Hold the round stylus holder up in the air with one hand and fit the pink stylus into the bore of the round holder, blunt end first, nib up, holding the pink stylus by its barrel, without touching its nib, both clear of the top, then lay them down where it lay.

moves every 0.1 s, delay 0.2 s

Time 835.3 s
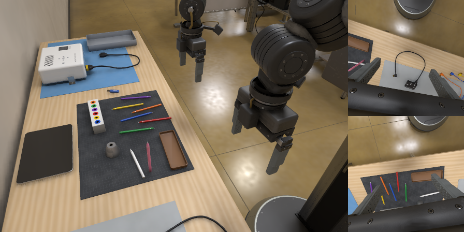C540 R516607432500600500539500408110e548512479 L544597334500600500539500408110e600496313

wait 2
R499499502
R497497506500500501500
R496496511499500503500
R494494515499499504500
R493493519499499504500e511496514
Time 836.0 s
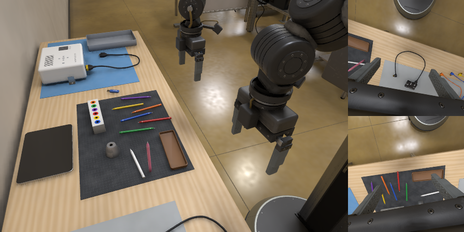C540 R515606433499600500539500408110e549512480 L543597334500600500539500408110e600496313

R492492522499499504500e513495516
R491491525499499505500e516497520
R491491529499499506500e518499524
R492492532499498507500e520501527
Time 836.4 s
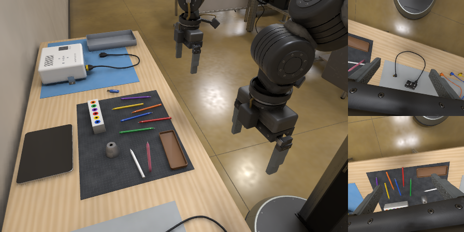C540 R512603441493600498540501408110e553511486 L543597335500600500539500408110e600496313

R493493534498498507500e522504529
R494495535498497507500e524507530
R496497535498497507500e525511531
R497500534498496508500e525515531
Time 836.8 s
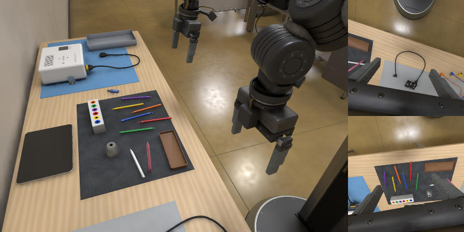C540 R509600455484599495542502409110e561512497 L544597335500600500539500408110e600496313

R499504532498495508500e525519531
R500508529498494507500e524524530
R500512524497493507500e521529527
R500517518497492507500e520534526
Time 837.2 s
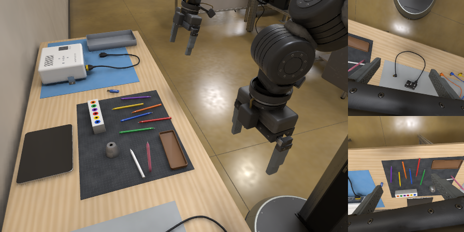C540 R507601468474596490548504412110e571518510 L544597334500600500539500408110e600496313

R500521510497490507500e516537522
R499524501497489507500e511543518
R498525492497487508500e508545514
R496526483497485508500e503546509
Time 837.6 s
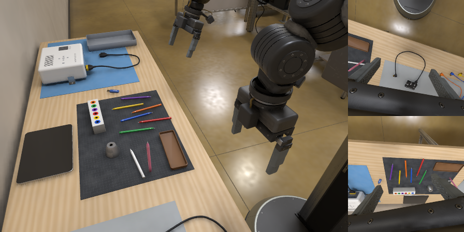C540 R507608475467593482558505419110e579531521 L544597335500600500539500408110e600496313

R494526473498483509500e496547504
R492524464498482509500e490548497
R490521453499479510500e484546492
R489516447500478511500e479540486
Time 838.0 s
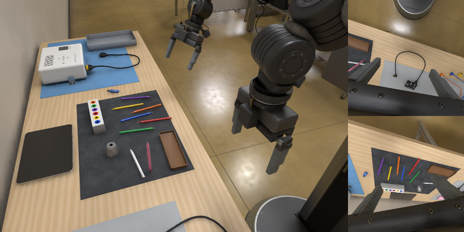C540 R506619467462587470574510434110e581550525 L544597335500600500539500408110e600496313

R487511439500477513500e475536481
R486508433501476514500e470533475
R485504427502474515500e465529469
R485500428504474516500e464519467
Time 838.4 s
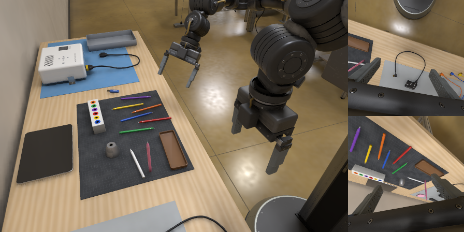C540 R501625444460581457589523460110e573568519 L543597335500600500539500408110e600496313

R487498441507476516500e468509469
R488498459511479516500e473498474
R489498473513481516500e477490478
R489497480514482515500e480485482
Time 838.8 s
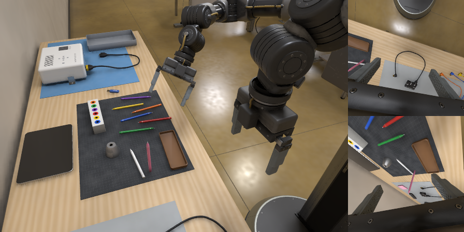C540 R495625418460576448589544495110e558576506 L543597334500600500539500408110e600496313

R488496484515483515500e481483482
R487495487516484515500e483481484
R487494489516486514500e484480484
R487491492515487514500e487479486
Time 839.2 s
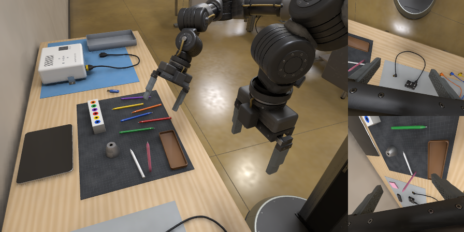C540 R490625410456577453575560528110e549571498 L544597335500600500539500408110e600496313

R487491495515488513500e488479486
R487490498514489512500e490478488
R486489500514490512500e492478488
R487489501513491511500e493481491
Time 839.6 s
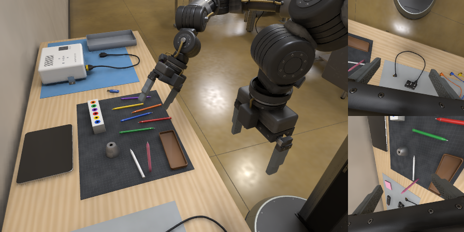C540 R485621406449577461555564554110e544563491 L544597334500600500539500408110e600496313

R488489502513492510500e493483491
R489490503511493508500e495483492
R490490504510494507500e496484493
R492492504508496506500e498488495
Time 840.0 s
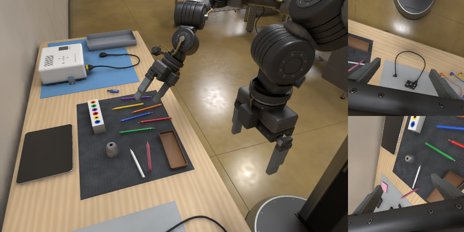C540 R479617407442575468538560571110e541555487 L543597334500600500539500408110e600496313

R493492503507497505500e498490495
R495494502505497504500e499491497
R497496502504498503500
hold
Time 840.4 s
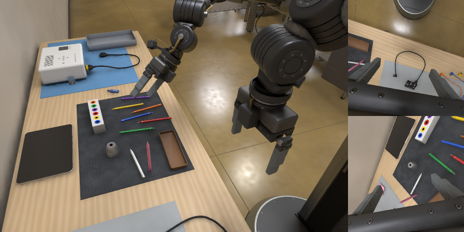C540 R476614409438573472528554579110e540549485 L543597335500600500539500408110e600496313

hold
R500500500
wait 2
R499502499501498501462 L496503503502493503460
R497504498503496503500 L491506507504486507460
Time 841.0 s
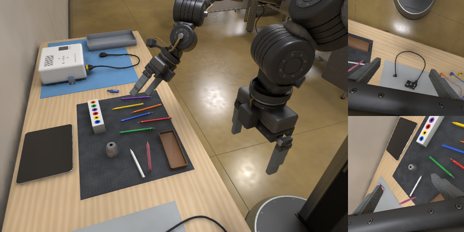C540 R475613409437573473526552581110e540548485 L543597335500600500539500408110e600496313

R495507497504495504500 L486511511506478511460e493513478
R494509496505494505500 L482514513508473513500e491518474
R493511496505493507500 L480518514511471513460e490521476
R492514496506492508500 L479519516514470513460
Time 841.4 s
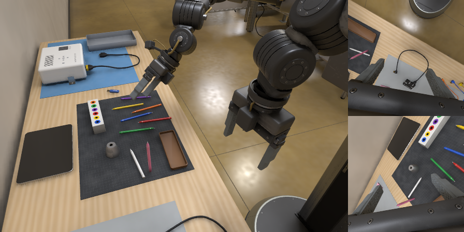C540 R474615408435571473520550584110e539549484 L539600338489599505558511419087e599498309

R493517497507491508500 L480521517516469513464
R493518496508490508500 L481521517517470513500
R492519495508490509500 L481522516519471512500
R492520495508490509500 L481523516520472511500
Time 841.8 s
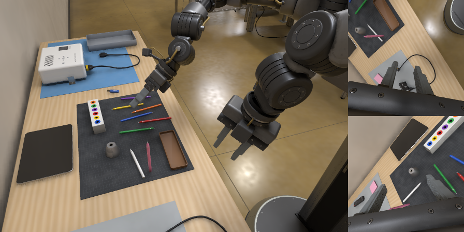C540 R471621407431567471504543590083e539553483 L531608344467593514582536455030e594508300

R493521495508491509500 L481524515522473510500
R493521496508492509500 L482524515523474510500
R493522495508492509500 L482524516525475509500
R492521496509492509500e496511490 L482524515527476509500e491550487
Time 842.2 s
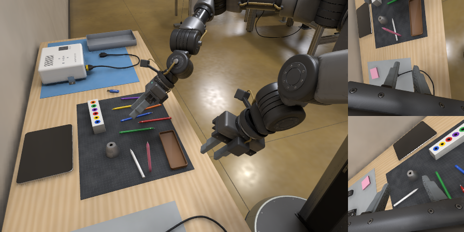C540 R467630405427562470487532594072e538559482 L523618350447582522584554501030e589522294

R491521495509492509500 L481524515528478508500
R491521495508492508500 L482524515529479508500
R491522495508492508500 L481523516530481507500
R491521496508493508500 L481522515532482507500
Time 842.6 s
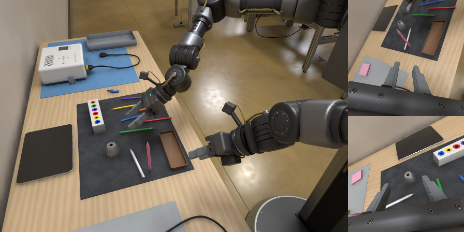C540 R464638403423556468474517595072e536564478 L515627357430565529570554548030e585542289

R491519495507494507500 L480521514532484507500
R491517495505496506500 L479521514533486506500
R492515495503497504500 L477520515531489506500
R492514497502498502500 L476519516528491505500e507554526
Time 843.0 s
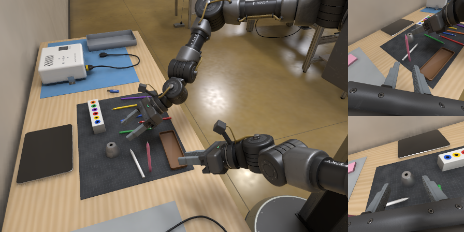C540 R460647401421552467463504593072e535570472 L507636363417544534549529582030e586568286

R493511497501499501500 L477517516520494504500
R495509498501500501500 L480514514511497503500
R497504498 L488508509504499502500
hold
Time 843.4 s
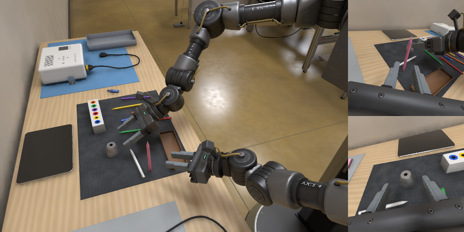C540 R457652399420550466461501592072e534574467 L498644368411528536538501593030e589589295

hold
R501500500 L500500500
hold
hold
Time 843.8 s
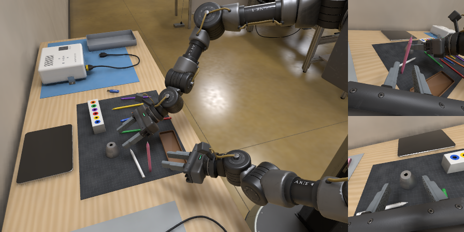C540 R456653399420550466461500592072e534575466 L496645370411526536537500593030e589593300

hold
R495505498 L493501503
R490510496 L484504506
R487516494 L477506510
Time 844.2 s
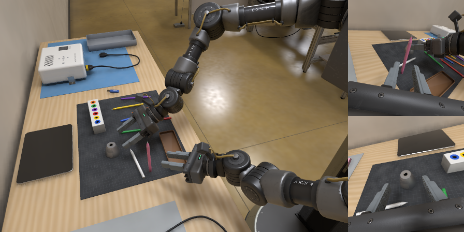C540 R456653399420550467461500592072e534575466 L495646370411526536538500593030e589593300

R484517494 L474507511
R485517494 L475507511
R487514495 L478506509
R491512496 L483505507
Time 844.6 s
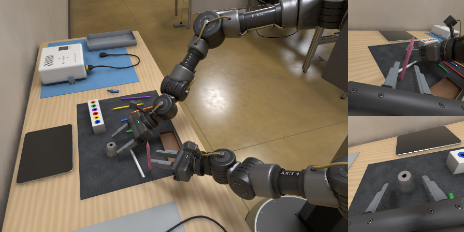C540 R450660397420550466461500592072e534581460 L486648374411526536538500593030e588596311

R494508496 L488504505
R497505498
hold
L500500499
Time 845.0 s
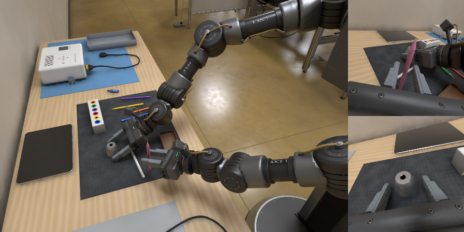C540 R446664395420550466461500592072e534586453 L479650377411526536538500593030e590600327

R501499499500500500469 L500500499501500500470
hold
hold
hold
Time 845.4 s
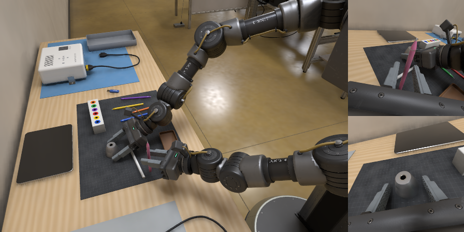C540 R446664395420550466461500592072e534586452 L479651377411526537538500593029e591601328

R500500500
hold
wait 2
R502489499e497488504 L499488500
R505478496500498500500 L499474500
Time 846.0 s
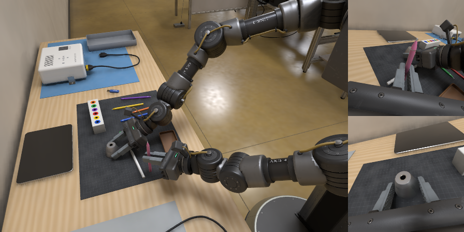C540 R446664395420550467461500592053e534586452 L479651377411526537538499593007e591601328

R511469489500492500500 L497458498
R520471481500484500500 L495450498
R525476477500477500500e501487522 L489448497
R528482474500472500500e502491518 L484452496
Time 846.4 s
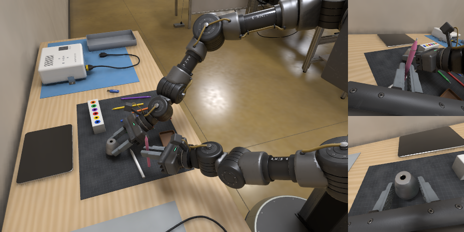C540 R448658393422550463457500590053e533580456 L478642376410526536537499593007e587594320

R530488473499470500500e500492509 L484463497
R532490472499470500500e500494505 L487474497
R531492474500472500500e500500503 L493487497
R527493478500476501500e500500500
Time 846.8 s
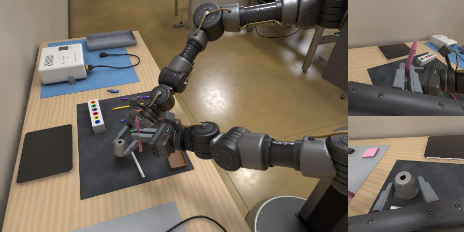C540 R459650383440550438428500570053e533574463 L473623375411526537538499593007e582581315

R523495482499482501500
R518495485499488500500 L500499500
R510497492
R504498497500498500500
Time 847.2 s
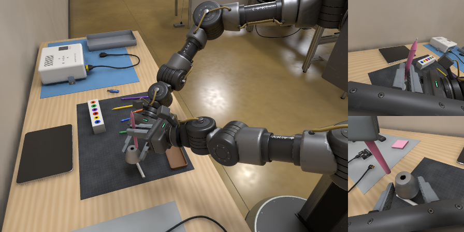C540 R471648374463550422409500542053e533574463 L471619374411526537538499593007e582579315

hold
hold
hold
L500502500
L500504500
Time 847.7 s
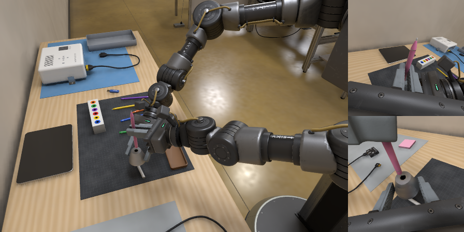C540 R473647372467550420407500538053e533573462 L471619374411526537538499593007e582579315

L499506500
L499506500
L500506500
L501505500
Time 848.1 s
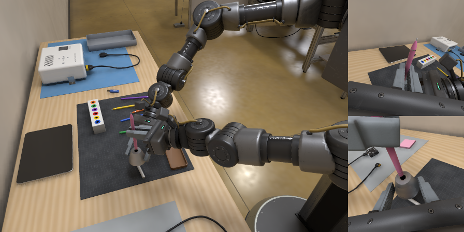C540 R473647372467550420407500538053e533573462 L470621374411526537538499593007e582580317

L501505500
L500505500
L501506500
L501506500
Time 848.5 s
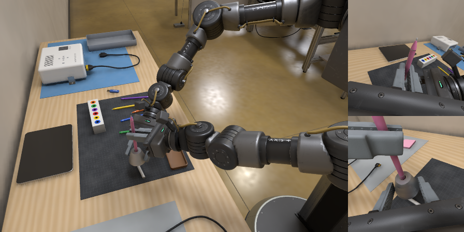C540 R473647372467550420407500538053e533573462 L470623374411526537538499593007e583582318

L501506500
L500506500
L500505500
L500505500
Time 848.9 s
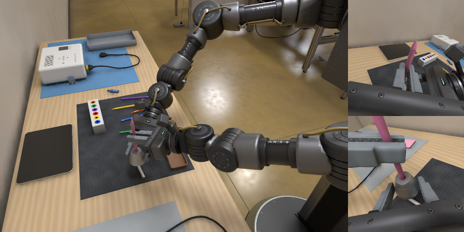C540 R473647372467550420407500538053e533573462 L470626374411526537538500593007e583584319

L501505500
L501506500
L501506500
L501506500
